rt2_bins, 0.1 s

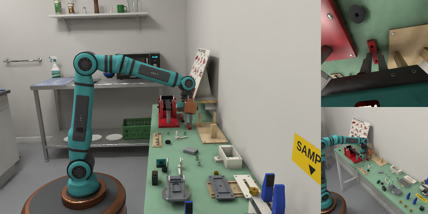R 670 142 24, 6 -20 -98, 96 27 0, 17. Camera 761 -1204 490, -17 95 -26, 98 17 -3

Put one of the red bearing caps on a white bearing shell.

0 128 128 129 128 128 128 255
